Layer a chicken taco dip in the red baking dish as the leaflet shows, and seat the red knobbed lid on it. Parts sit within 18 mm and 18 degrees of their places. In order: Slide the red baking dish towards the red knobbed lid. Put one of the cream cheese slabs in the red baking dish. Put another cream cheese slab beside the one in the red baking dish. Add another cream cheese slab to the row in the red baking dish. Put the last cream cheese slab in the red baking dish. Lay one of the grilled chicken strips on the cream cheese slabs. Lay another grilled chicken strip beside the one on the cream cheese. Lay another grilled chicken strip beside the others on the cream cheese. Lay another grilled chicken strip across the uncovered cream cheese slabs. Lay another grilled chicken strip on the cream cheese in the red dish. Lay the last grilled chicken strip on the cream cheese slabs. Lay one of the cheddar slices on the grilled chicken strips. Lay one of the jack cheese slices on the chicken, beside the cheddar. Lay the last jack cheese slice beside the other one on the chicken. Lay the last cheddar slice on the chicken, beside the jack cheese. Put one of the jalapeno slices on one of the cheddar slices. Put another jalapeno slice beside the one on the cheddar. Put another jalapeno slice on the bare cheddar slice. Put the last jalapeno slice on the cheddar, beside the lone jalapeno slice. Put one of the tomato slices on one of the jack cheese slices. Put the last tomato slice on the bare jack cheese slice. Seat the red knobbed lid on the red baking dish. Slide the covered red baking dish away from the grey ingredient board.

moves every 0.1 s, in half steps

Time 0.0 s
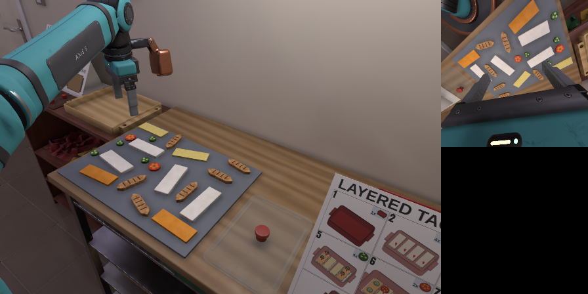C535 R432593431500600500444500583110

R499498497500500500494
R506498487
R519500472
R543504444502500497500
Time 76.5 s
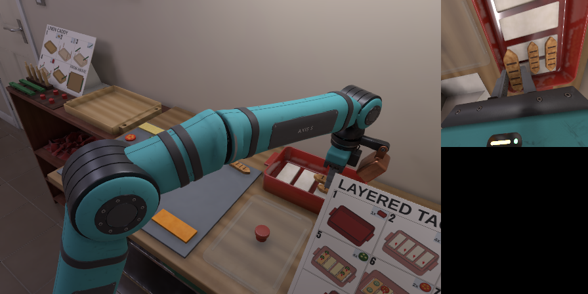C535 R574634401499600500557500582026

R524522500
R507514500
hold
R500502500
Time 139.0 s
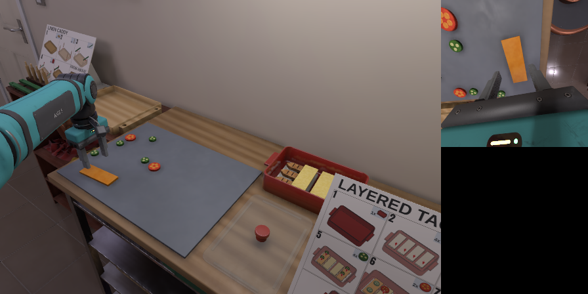C535 R401640429501600500452501412059

R486522499
hold
hold
R499500498
hold
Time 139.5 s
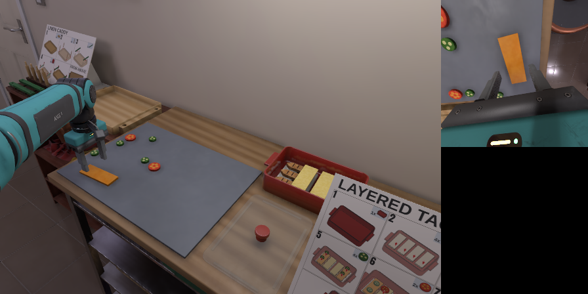C535 R400643429500600500452500412059

hold
R499498498
R499500498
R501514497
R502530495
R503546494
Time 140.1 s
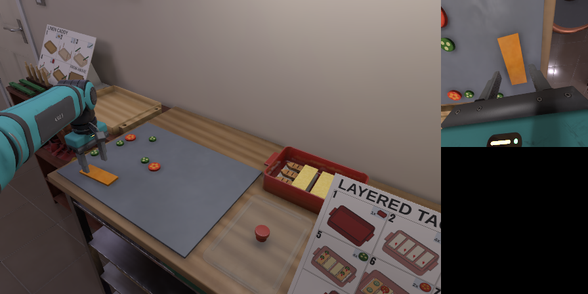C535 R400645429500600500452500412059

R503554494
R503546496
R501532497
R501516497
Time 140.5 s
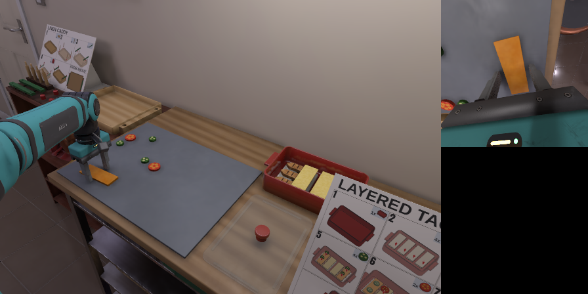C535 R401653429500600500452500412059

R501504497500500500475
R500500496
hold
hold
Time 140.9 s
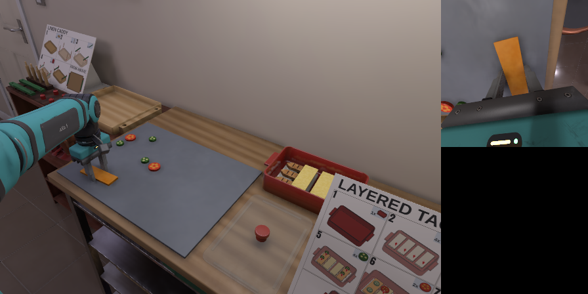C535 R401654429500600500452500412039

R499494498
R499478498
R501452497
R508418498
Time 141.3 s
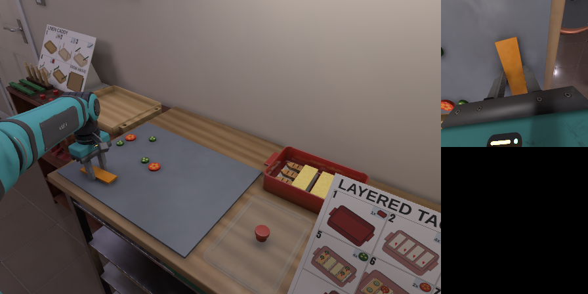C535 R401651429500600500452500412036

R524394498500502500500
R559392500500510500500
R598406501500520500500
R633434500500534500500
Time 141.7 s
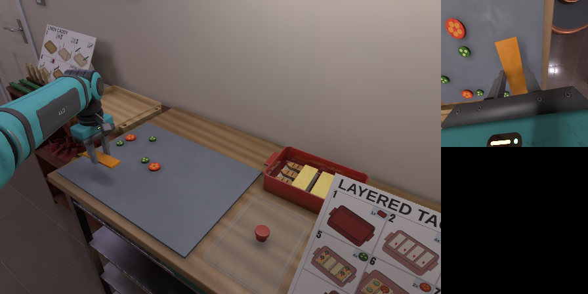C535 R409635429500600500448500414036

R657458501500546500500
R669480500499556498500
R674490500499562498500
R676496500500566497500
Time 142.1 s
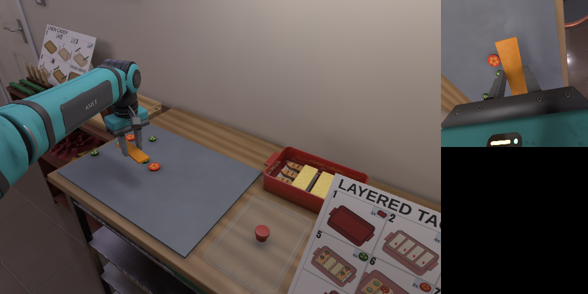C535 R434630430499600500427499432036

R677498500500566497500
R676498501500566497500
R676500502499566497500
R675498500499568497500
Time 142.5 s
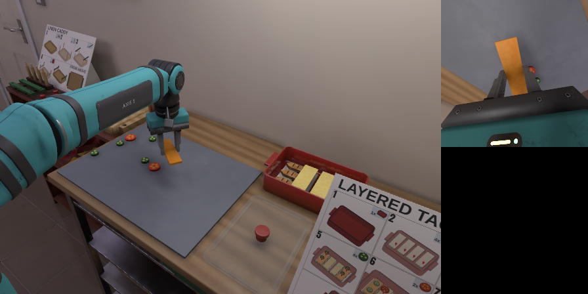C535 R462630430499600500407499463036

R677500500499568497500
R675500499501568498500
R677500501500566498500
R677500501500566498500
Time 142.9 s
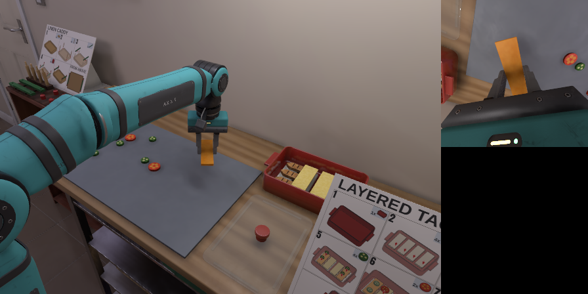C535 R490630431499600500400499500036

R676498501500566496500
R675498501500566496500
R675500501500564498500
R675502501499556498500
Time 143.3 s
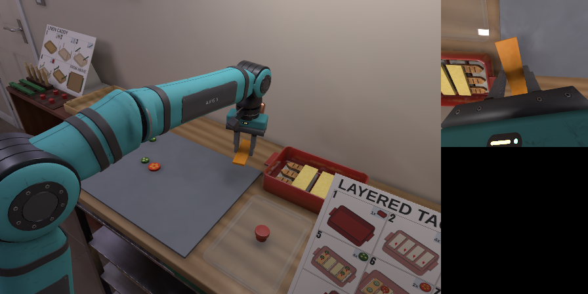C535 R518630431499600500406499535036

R673506501499546498500
R657512501499532498500
R635520501499520498500
R593526499
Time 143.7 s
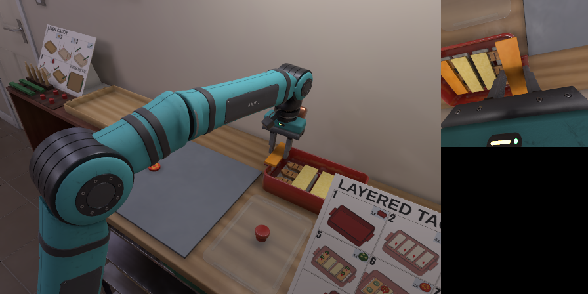C535 R544632432499600500416499555036

R557526499
R526520499
R509514499
hold
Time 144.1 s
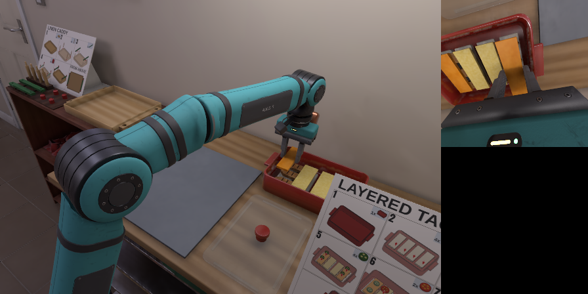C535 R552635432500600500417500556036

hold
hold
hold
R500520500
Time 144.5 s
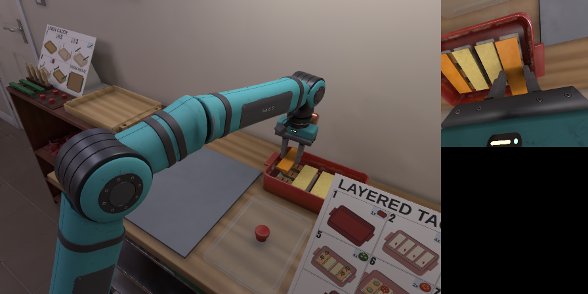C535 R552636432500600500417500556036

R500540500
R500556500
R499556498
R499544498
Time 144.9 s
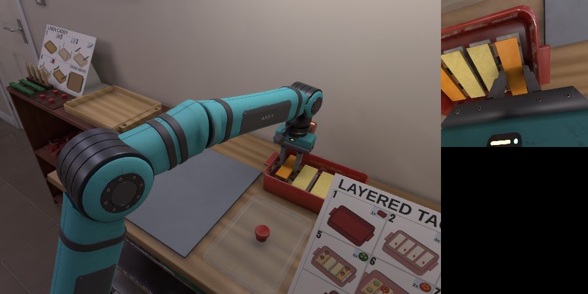C535 R552645432500600500417500556036

R499528498
R499514498
hold
hold
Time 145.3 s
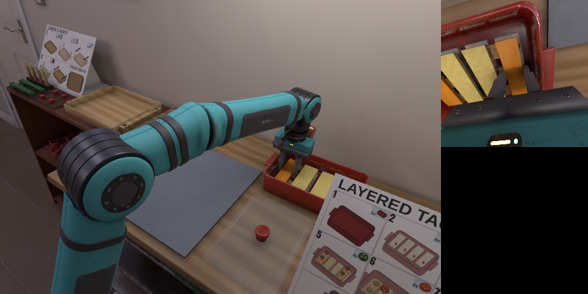C535 R552648432500600500417500556036

hold
R499498498500500500513
hold
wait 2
R499492498
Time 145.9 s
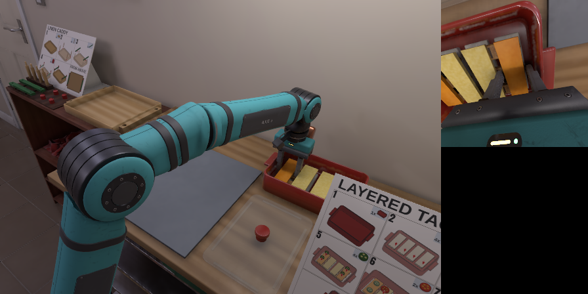C535 R552648432500600500417500556049

R499474498
R497452499
R489424502
R474410508
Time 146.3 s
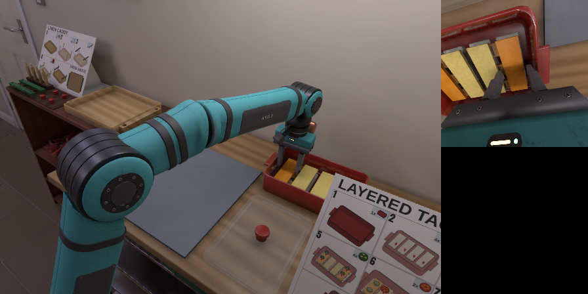C535 R552642432500600500417500556049

R435418525
R393440541
R358466557
R341486564500500500495
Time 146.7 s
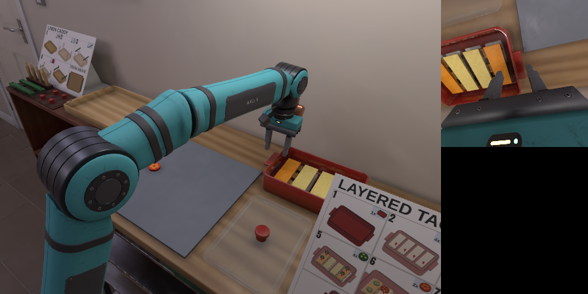C535 R538632438500600500417500556049

R336498567
R335504567
R334506568
R333504567
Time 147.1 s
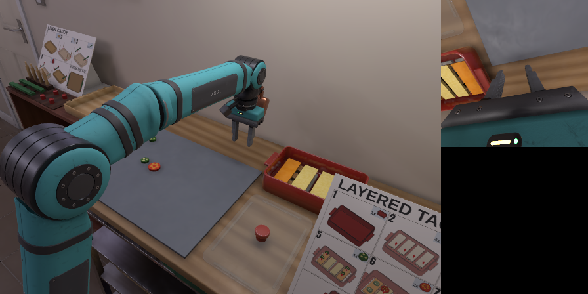C535 R512632449501600499417501556044

R333506567
R333504567
R333506567
R333506567
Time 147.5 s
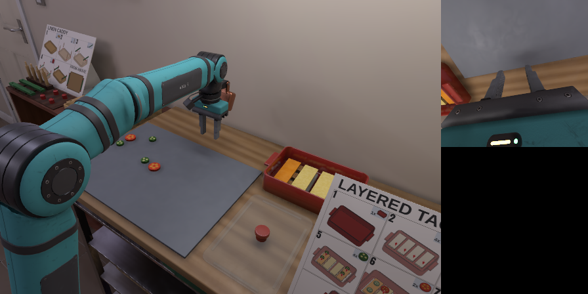C535 R485633460501600499417501556044

R333506567
R333506567
R334510568
R337514566
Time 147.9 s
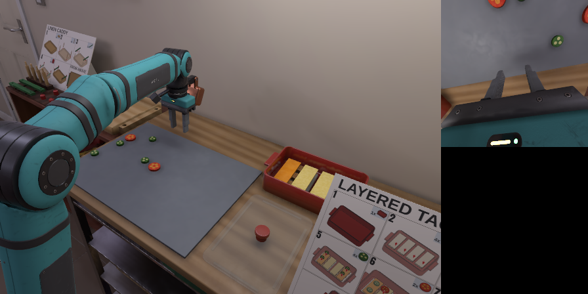C535 R458634471501600499417501556044

R351522562
R372530550
R411534536
R446534520
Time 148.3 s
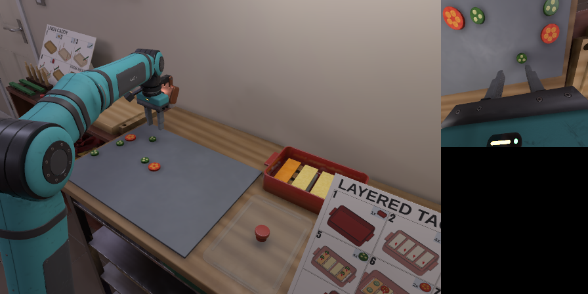C535 R437639480501600499417501556044

R475526510
R489516502
hold
hold
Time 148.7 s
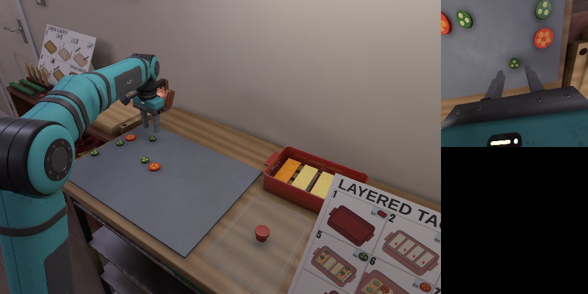C535 R434643482500600499417500556044

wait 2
R501498497
hold
R502498496
R501498494
hold
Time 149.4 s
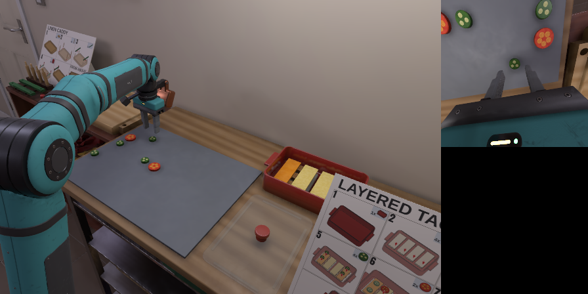C535 R434643482500600500417500556044

hold
hold
R499514498
R499530498
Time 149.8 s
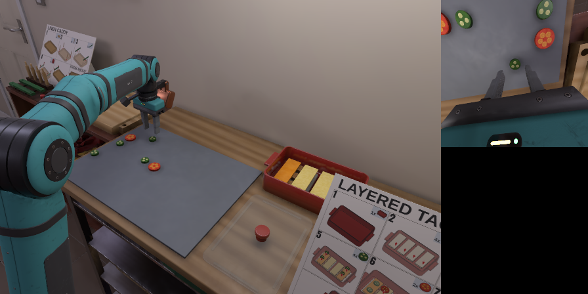C535 R434644481500600500417500556044

R499548498
R499552498
R498544497
R499532498
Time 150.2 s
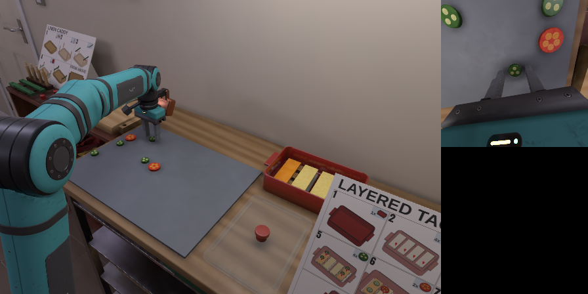C535 R434652482500600499417500556044

hold
R501506497502500499476
hold
hold
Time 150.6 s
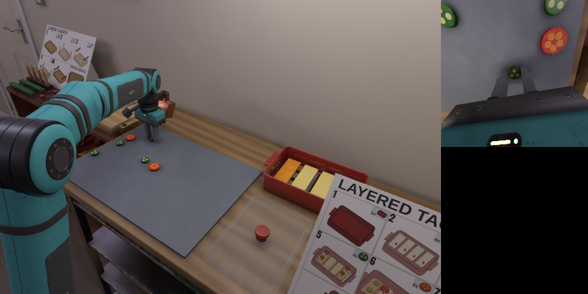C535 R434654482500600500417500556025

hold
R499494498
R499474498
R501450497
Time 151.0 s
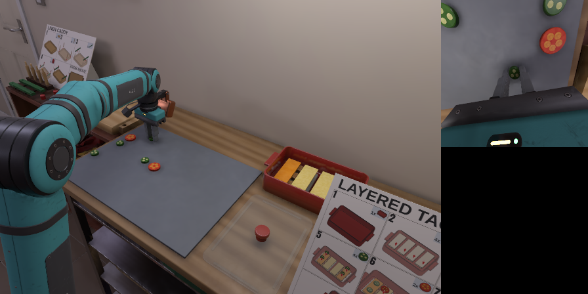C535 R434652482500600500417500556022

R510414493
R524392486500502500500
R562390470
R600406454500504500500
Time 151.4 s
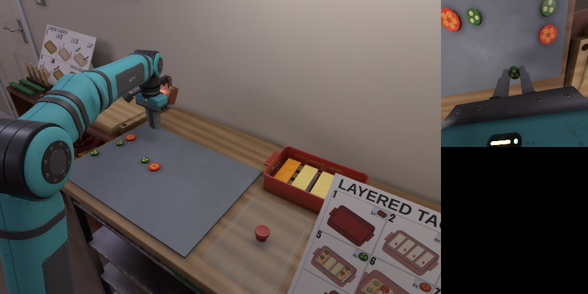C535 R439637479500600500418500557022

R634436440500506500500
R650462433500510500500
R659480427500512500500
R664490426500512500500
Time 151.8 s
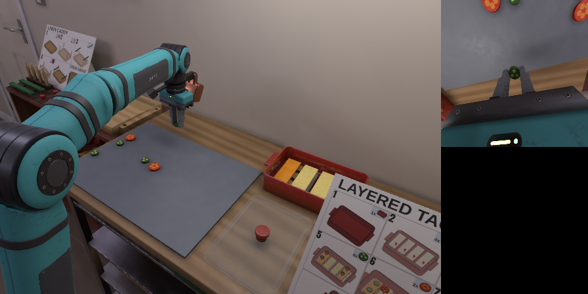C535 R463630469500600501421499561022

R666496425499512498500
R666498427499514498500
R666500426499514498500
R666500424499514498500
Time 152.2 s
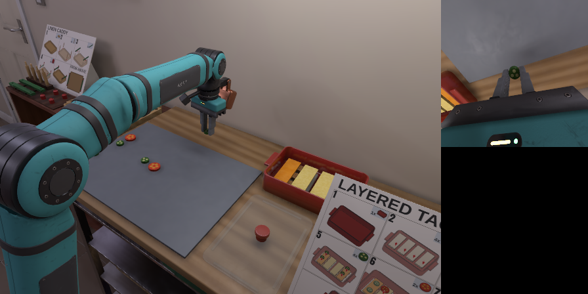C535 R490630458499600500425499566022

R667500423499512498500
R667498425499514499500
R667498426500514497500
R666498427500514497500
